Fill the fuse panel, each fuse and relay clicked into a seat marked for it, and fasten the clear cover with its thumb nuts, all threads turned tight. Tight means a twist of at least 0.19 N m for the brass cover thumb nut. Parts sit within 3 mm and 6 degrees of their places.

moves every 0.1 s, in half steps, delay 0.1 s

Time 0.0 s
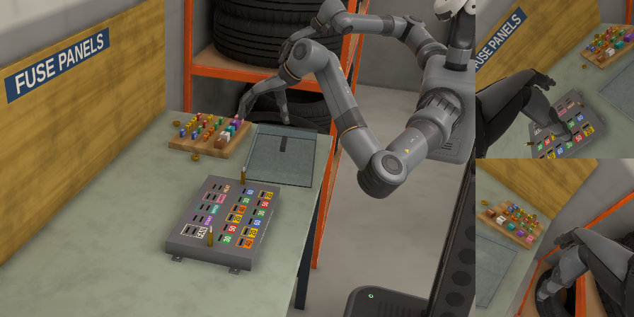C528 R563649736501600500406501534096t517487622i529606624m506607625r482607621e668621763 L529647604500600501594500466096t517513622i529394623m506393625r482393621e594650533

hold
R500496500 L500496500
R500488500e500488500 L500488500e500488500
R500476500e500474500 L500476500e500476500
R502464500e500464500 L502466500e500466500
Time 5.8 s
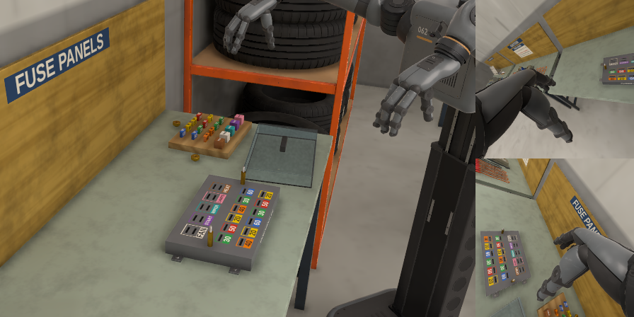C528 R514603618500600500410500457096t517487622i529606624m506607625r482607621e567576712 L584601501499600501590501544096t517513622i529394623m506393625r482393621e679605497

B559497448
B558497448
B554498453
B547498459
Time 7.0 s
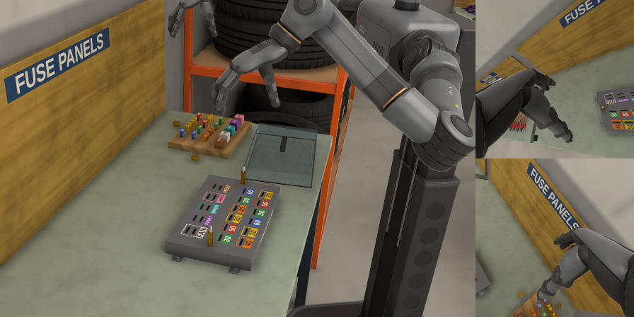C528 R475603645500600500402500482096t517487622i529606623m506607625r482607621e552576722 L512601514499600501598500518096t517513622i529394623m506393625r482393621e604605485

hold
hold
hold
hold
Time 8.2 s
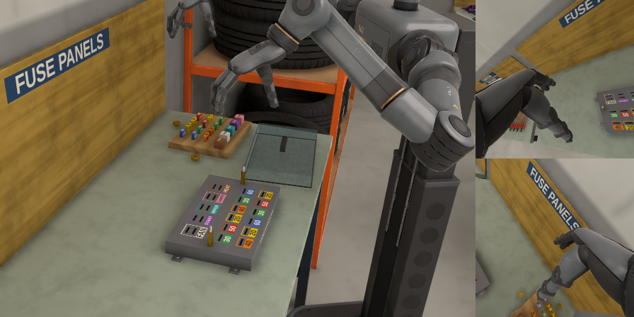C528 R475604645501600500402501482096t517487622i529606623m506607625r487544593e552576722 L512602514500600501598500518096t517513622i529394623m506393625r482393621e603605485

Rr500500492
Rr500500497
hold
Lr501511501
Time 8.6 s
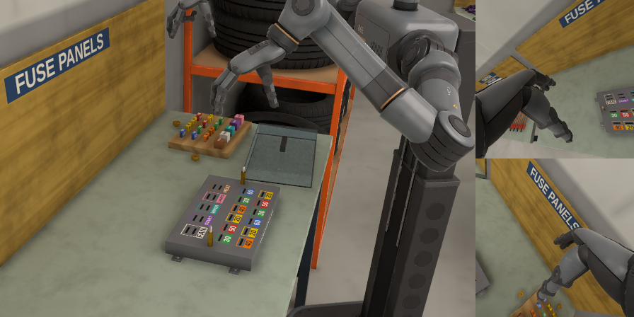C528 R475604645501600500402501482096t517487622i529606623m506607625r487540567e552576722 L511602514500600501598500518096t517513622i529394623m506393625r482393621e603605485

Lr504542495
Lr505563468
Lr504553450
Lr501526456
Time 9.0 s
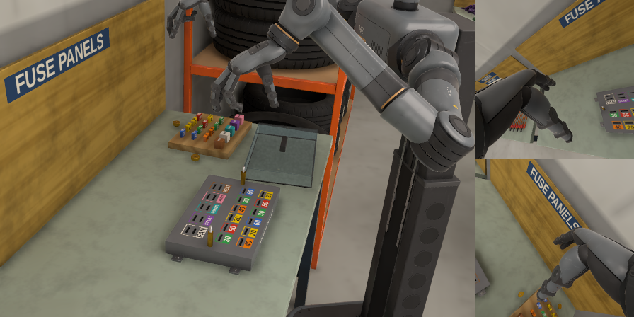C528 R475604645501600500402501482096t517487622i529606623m506607625r487540567e552576722 L512602514500600501598500518096t517513622i529394623m506393625r487448605e603605485

hold
Lr500501493
Lm500501500r500499495
R503506508t500506502i499494501m500494500 L495510495t500494502i499506501m500506500r500499496
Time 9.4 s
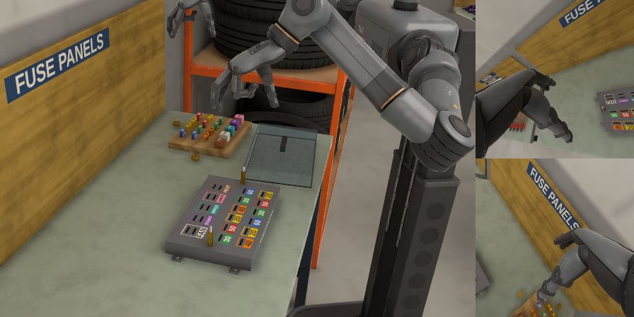C528 R475604645501600500402501482096t517487622i529606623m506607625r487540567e552576722 L512602514500600501598500518096t517513622i529394623m506393625r487461571e603605485

R510518521500502500500t500511502i499489501m500488500 L490526488500498500500t500489502i499511501m500512500r500499497
R519536539500506500500t500512502i499489501m500488500 L480550475500496500500t500488502i499511501m500512500
R528552560500510500500t500512500i499488500m500488500 L469572463500494500500t500488500i499512500m500512500
R536560571500510500500t500510500i499488500m500488500 L464588455500494500500t500490500i499512500m500512500
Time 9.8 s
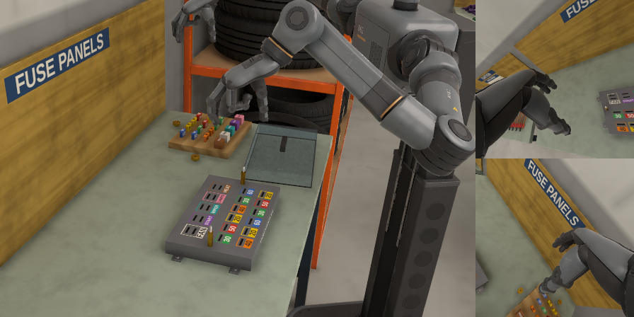C528 R477610652500600500401500485080t517498624i528595625m506595625r487540567e557575725 L508610510500600501598500520080t517502624i528405625m506405625r487460567e605608485

R537564575500510500500t500509499i499489500m500488500 L462592454498494500500t500491499i499511500m500512500
R537564573500512500500t500511500i499489500m500488500 L462592454498494500500t500489500i499511500m500512500
R535566573500512500500t500506500i500498500m500498500 L460592454498494500500t500489500i499512500m500512500
R535564573500510500500t501520498i499491499m500492498r500500498 L460590454498494500500t500489500i499512500m500512500
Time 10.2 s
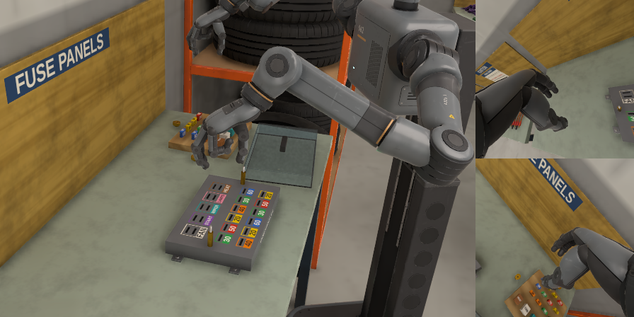C528 R485624668500600500400500494054t517510624i527580625m506581625r487540567e576566730 L500630500500600501597499524054t517490624i527420625m506420625r487460567e606614487

R535564573500510498500t500502500i500498500m500497500r500500501 L460592454500494500500t500490500i499505500m500505500
R535564573500512500500t500501500m500498500r500500501 L460592454500492502500t499500500
R535564573500512500500m500501501r500500501 L460590454498494502500t500491498i499507498m500506498r500500498
R537566573500510500500 L462590454498494500500t500499500i500502500m500502500r500500499
